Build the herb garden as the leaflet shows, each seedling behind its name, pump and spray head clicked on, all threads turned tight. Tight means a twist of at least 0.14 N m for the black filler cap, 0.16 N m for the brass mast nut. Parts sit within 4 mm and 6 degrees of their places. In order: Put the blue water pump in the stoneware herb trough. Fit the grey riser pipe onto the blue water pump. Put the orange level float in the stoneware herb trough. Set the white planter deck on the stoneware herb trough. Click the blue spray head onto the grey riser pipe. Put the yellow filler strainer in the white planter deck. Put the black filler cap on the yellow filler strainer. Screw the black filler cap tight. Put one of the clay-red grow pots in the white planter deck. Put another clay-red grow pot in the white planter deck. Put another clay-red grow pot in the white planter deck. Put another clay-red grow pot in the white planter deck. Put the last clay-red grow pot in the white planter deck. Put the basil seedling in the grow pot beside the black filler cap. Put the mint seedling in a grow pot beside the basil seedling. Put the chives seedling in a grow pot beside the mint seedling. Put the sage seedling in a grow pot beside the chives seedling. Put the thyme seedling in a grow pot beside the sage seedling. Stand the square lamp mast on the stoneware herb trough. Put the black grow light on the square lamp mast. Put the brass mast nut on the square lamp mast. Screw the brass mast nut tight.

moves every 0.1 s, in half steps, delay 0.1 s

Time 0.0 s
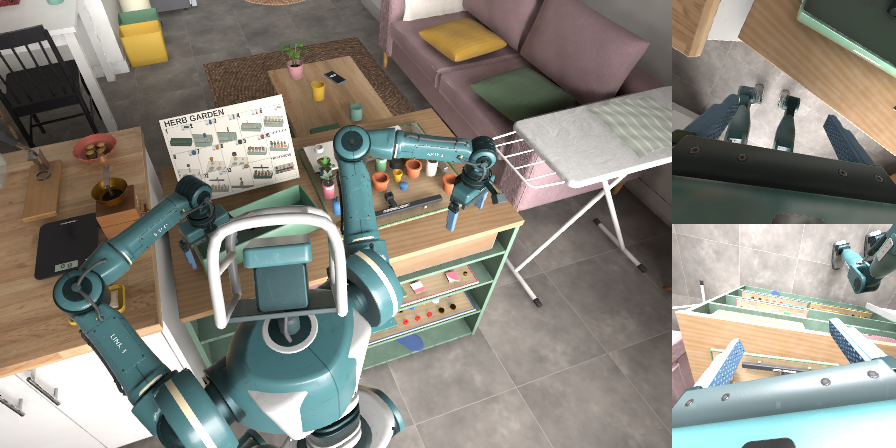C548 R581728458500600500425500434110e507672463 L419734435501600500575499566110e377685372

hold
R500494500 L500494500
R500480500e500482500 L500480500e500482500
R500464500e500464500 L500464500e500464500
R500456500e500456500 L500456500e500456500
R500462500e500460500 L500462500e500460500
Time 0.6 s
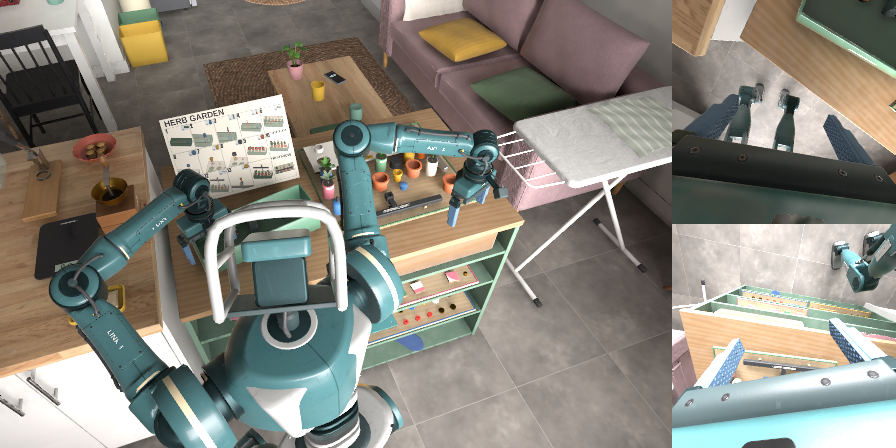C548 R581722458500600500425500434110e507669463 L419728435501600500575499566110e377681372

R500474500e501470502 L500474500e498470501
hold
hold
hold
hold
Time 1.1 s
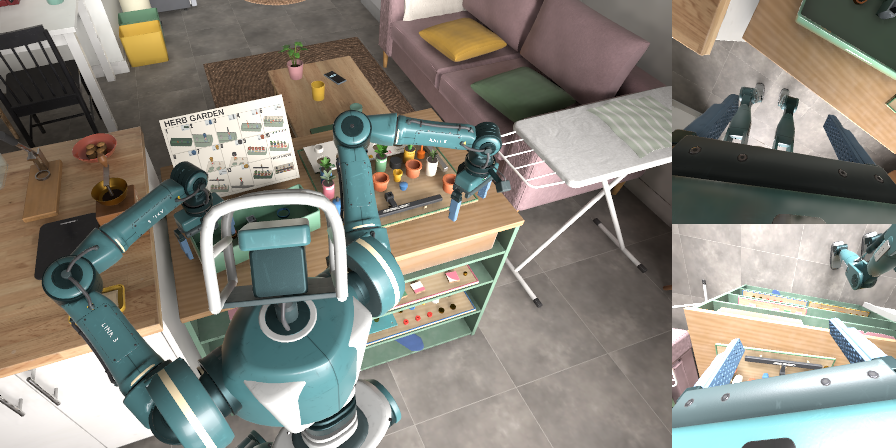C548 R581718458500600500425500434110e507662463 L419724434501600500575499566110e377675372

hold
hold
R511498501499500496500
R534492499497502486500
R560486496496506476500e515524514
R584476492495506466500e524534519
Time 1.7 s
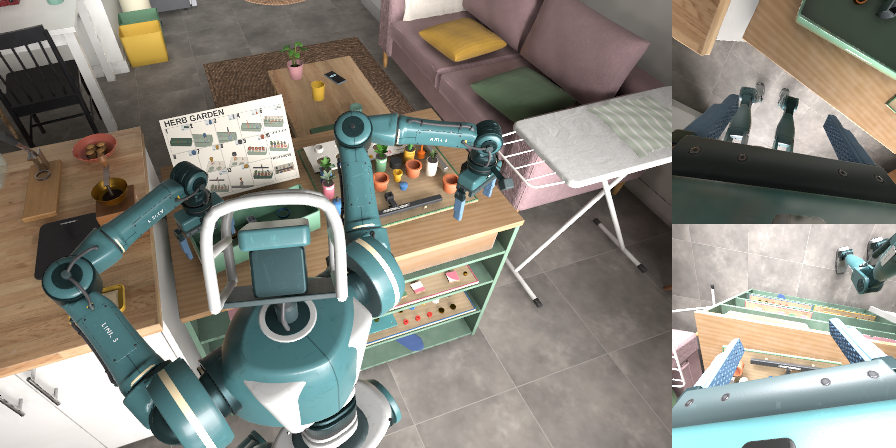C548 R586717458507600499425504434110e508663464 L419724434501600500575499566110e377675372

R609460490491506455500e529544524
R628440486489508443500e539554527
R640414484486508433500e547562526
R647384484481504424500e554568522
R644352489474502416500e565572516
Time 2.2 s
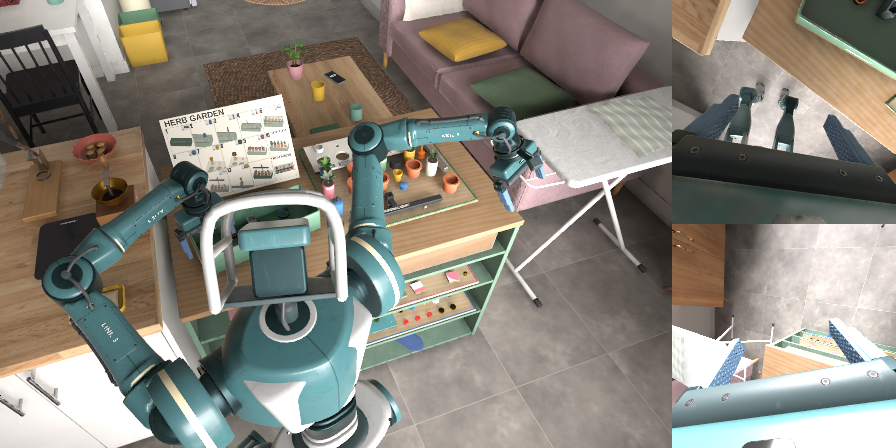C548 R622697455559580486433539437110e520679471 L419724434501600500575499566110e377675372

R630318498469498409500e573576509
R607288516463494405500e582576499
R577272541456490401500e583572489
R543270570449486401500e590560478
R507282601444482405500e594554466
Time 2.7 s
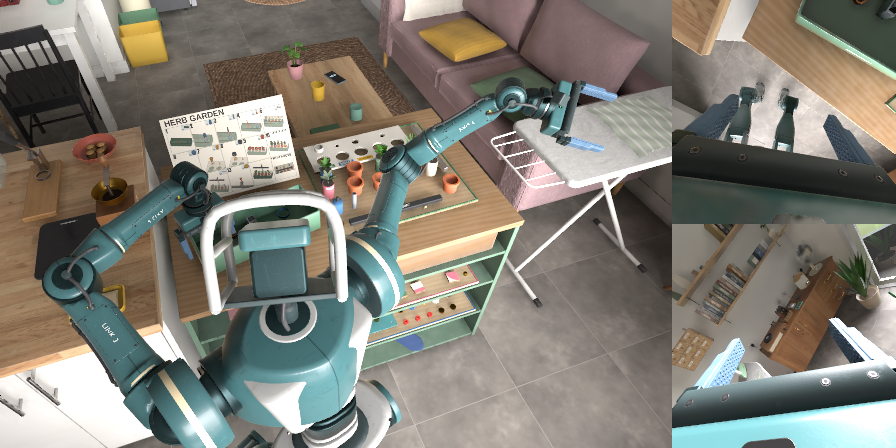C548 R647643463597500477480551416110e542697470 L419724434501600500575499566110e377675372

R479304630437478409500e595542455
R461342651433476415500e590524448
R450384663429476423500e586506441
R450428663428476432500e578492437
R458468650429478440500e570478438
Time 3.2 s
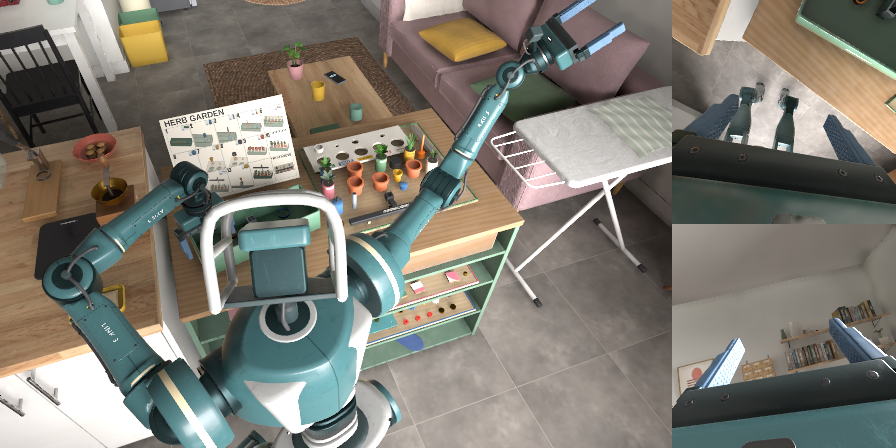C548 R638606502571432519519492402110e566702456 L419724434501600500575499566110e377675372

R471496630430482450500e559466438
R486516606433486459500e547454440
R499526578440490466500e536448443
R509528552446494472500e529444448
R517524530451496479500e518444454
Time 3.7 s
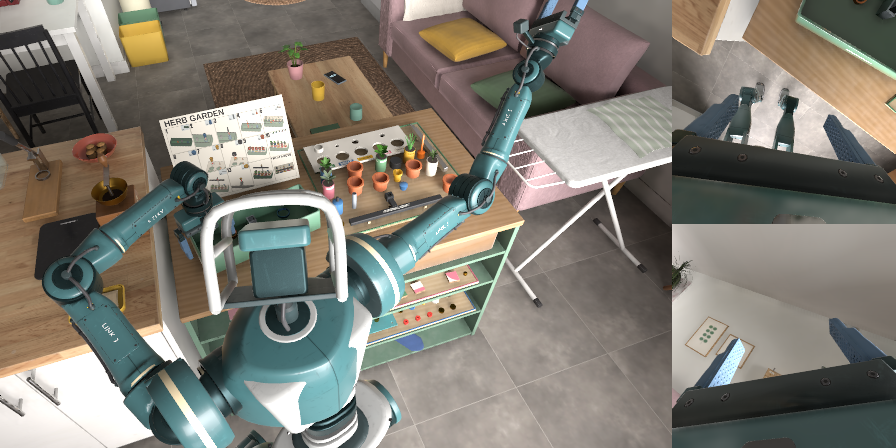C548 R635611527541436565515434426110e578690442 L419724435501600500575499566110e377675372

R517516513460498482500e510446461
R516510503466500486500e504450469
R513504495473502490500e502460474
R510502492480502492500e500468481
R506500494487500494500e498478488
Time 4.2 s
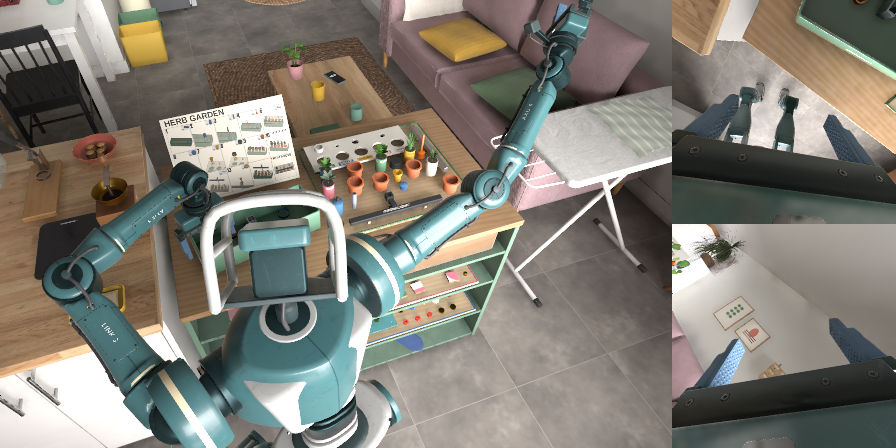C548 R639613528534453581505415448110e580679434 L419724434501600500575499566110e377675372

R503498497493500498500e498488494
hold
hold
hold
hold
R496500501499500498500
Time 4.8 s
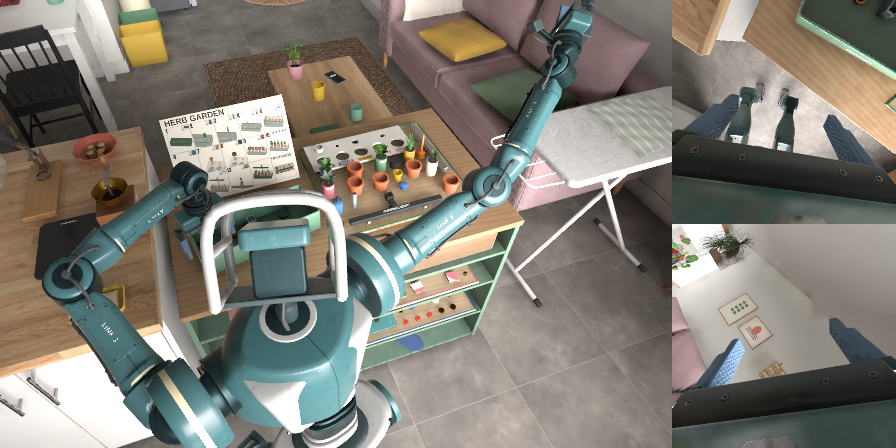C548 R639613527534455583505413451110e579677433 L419724434501600500575499566110e377675372

R486504509496498495500
R470508519490494491500
R449514530486490484500
R429522539480484479500
R409540548472480474500
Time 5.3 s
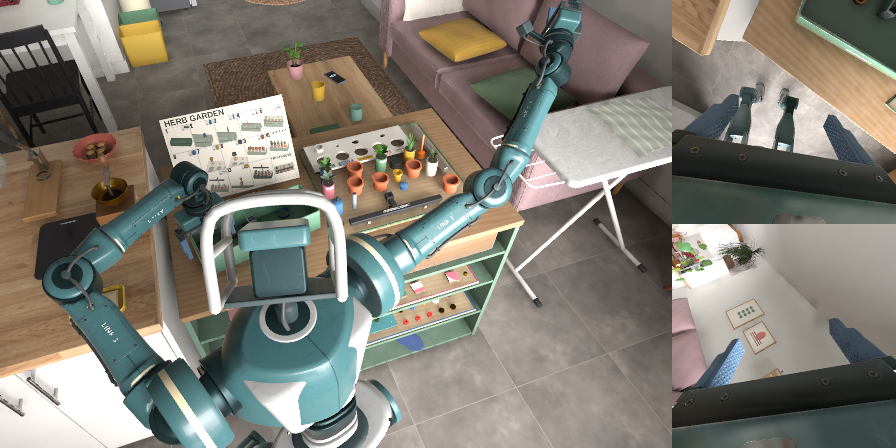C548 R629616533522460589498408460110e580678433 L419724434501600500575499566110e377675372

R393558553466478469500
R380580556461476465500
R370608553454472463500
R366636541449470461500
R364664529443468458500
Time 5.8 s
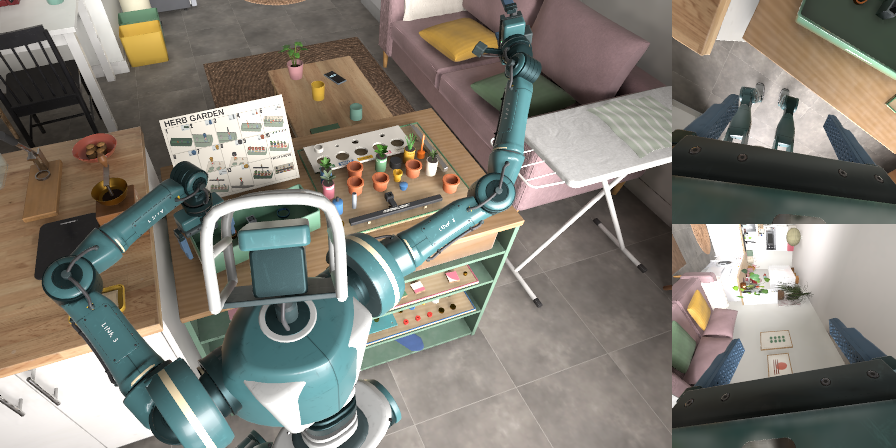C548 R596640547492495600472404493110e583681430 L419724434501600500575499566110e377675372

R367688512441468457500e511518490
R373706488436466456500e511524488
R384716463435466459500e511524488
R395722439433466459500e509524490
R407718413435466459500e509526490
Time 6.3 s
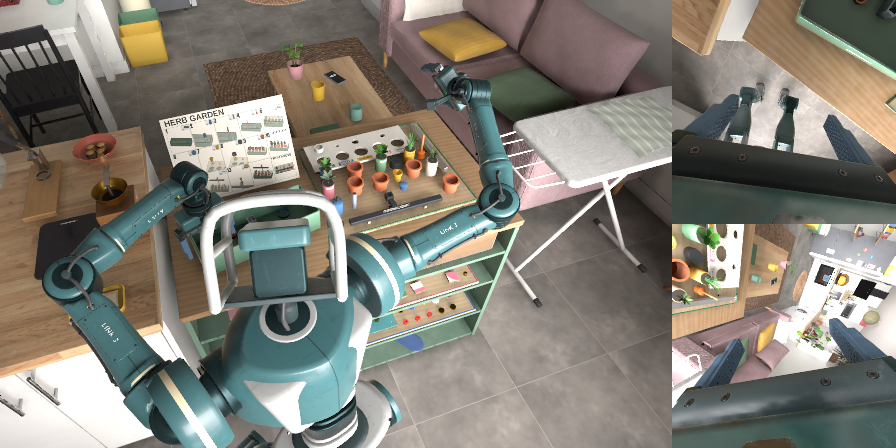C548 R563695541473555579434430526110e586687426 L419724434501600500575499566110e377675372

R420704394438466460500e508526493
R432686382441466463500e508524491
R446664373444466466500e506524494
R457642369449468469500e505528496
R465614372454470471500e505526496
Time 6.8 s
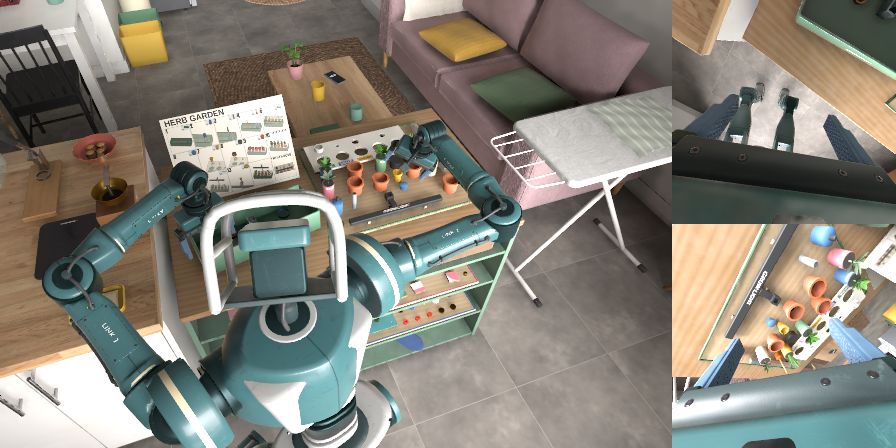C548 R546743509482593533408473527110e588694423 L419724435501600500575499566110e377675372

R473592383460472476500e503520497
R479574395467476477500e503518497
R485554412473480482500e503514497
R489538430479484488500e500510500
R493528448484488491500e503512497
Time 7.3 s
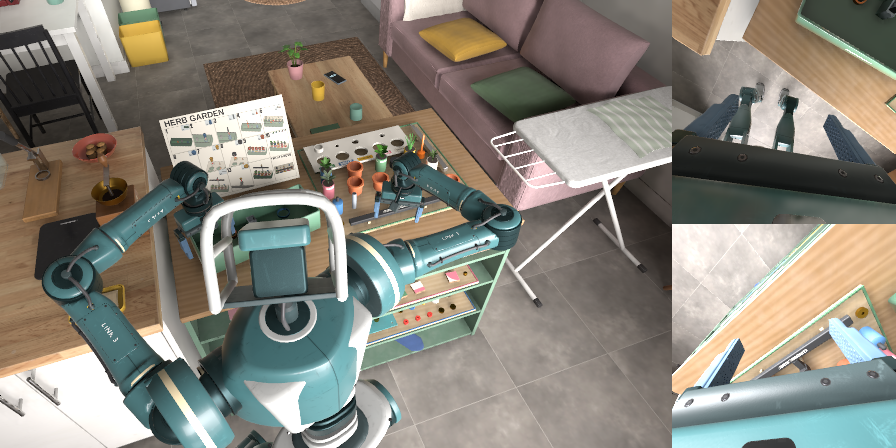C548 R541761483497600504401497511110e589698422 L419724434501600500575499566110e377675372

R496514470492492494500
R498506488
R501502496497498499500
hold
hold
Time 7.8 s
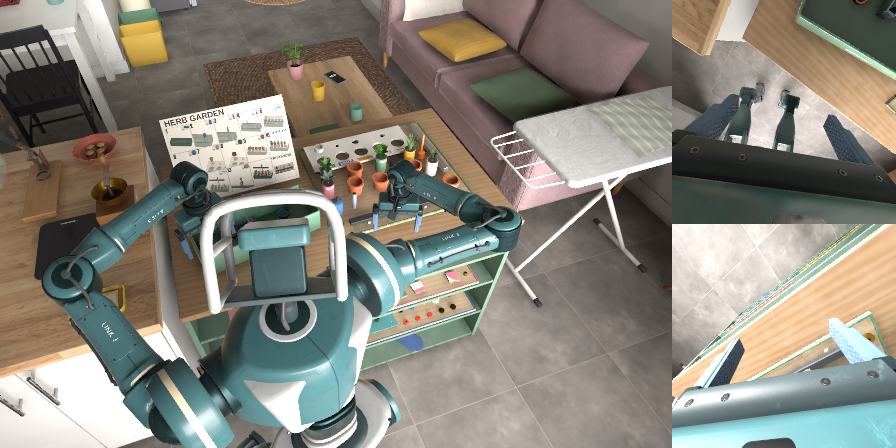C548 R540763479500600500400500506110e589699422 L419724434501600500575499566110e377675372

hold
B499499502
B497496507
B494491513
B491487520
B488484526
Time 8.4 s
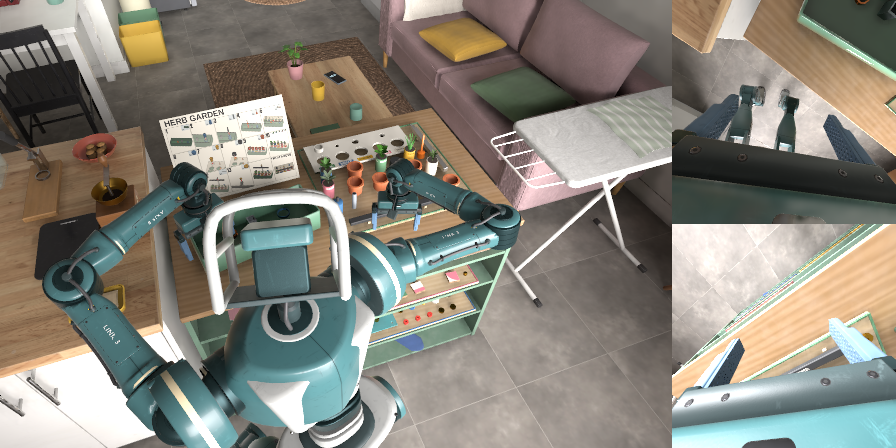C548 R540763481500600500400500504110e590699426 L420724433501600500573499568110e380675369

B485480532
R500500500 L500500500 B483476538
B481473543
B479470548
B477467551
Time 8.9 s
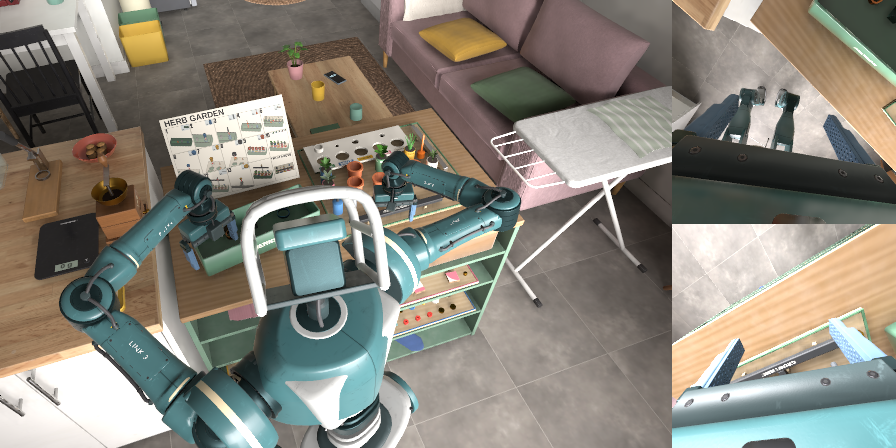C548 R537763489500600500400500492110e593699439 L423724427501600500564499577110e391675359

B476465554
B475463558
B474462560
B473461562
B472460563
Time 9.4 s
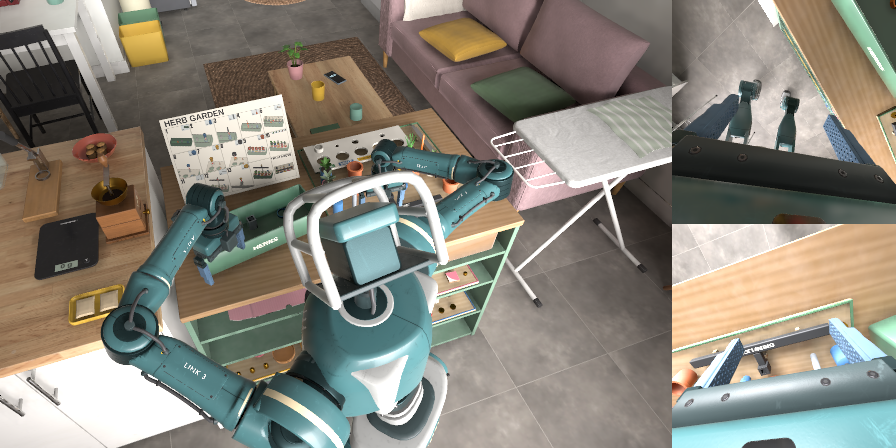C548 R529763502500600500405500469110e595699471 L433724416501600501545499589110e419675342

B473460563
B473459563
B473460562
B474462560
B475464557
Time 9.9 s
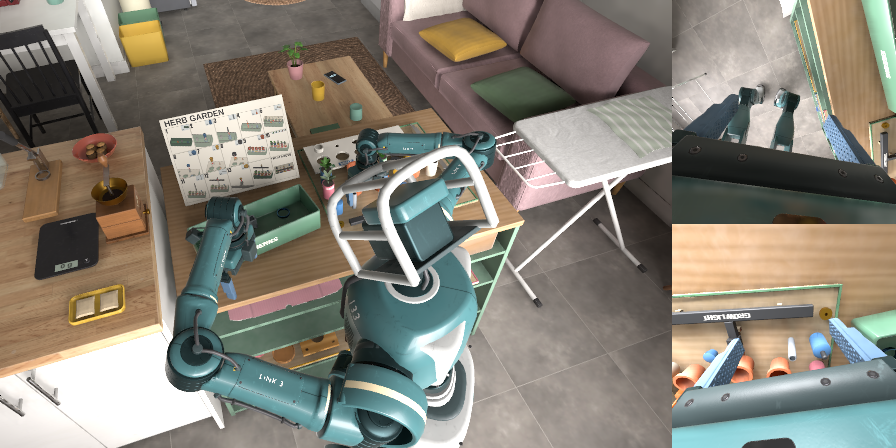C548 R519763513500600500414500450110e591699493 L443724409501600501525499597110e443675334

B476466554
B477468551
B479470546
B482473541
B484477537
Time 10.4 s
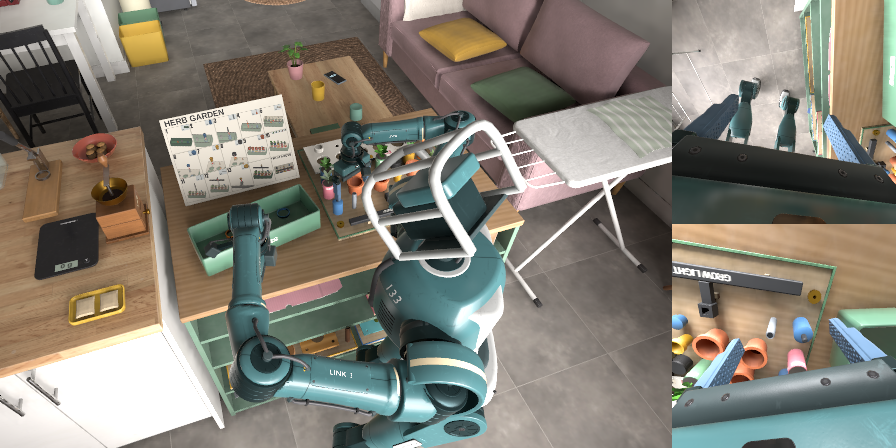C548 R507763522500600500426500432110e581699519 L455724404500600501504499600110e473675330

B486481531
B488485525
B491488519
B494492513
hold
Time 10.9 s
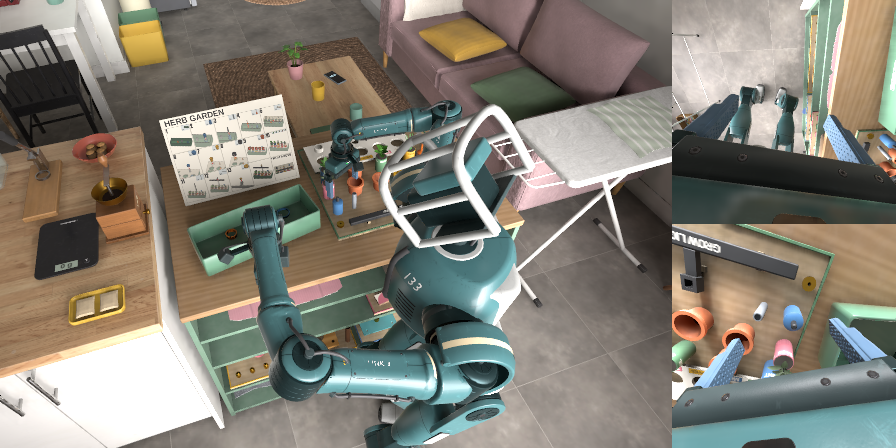C548 R501763525500600500433500425110e575699528 L461724402500600501494499600110e484675330

hold
hold
hold
hold
R491516499 L505500484
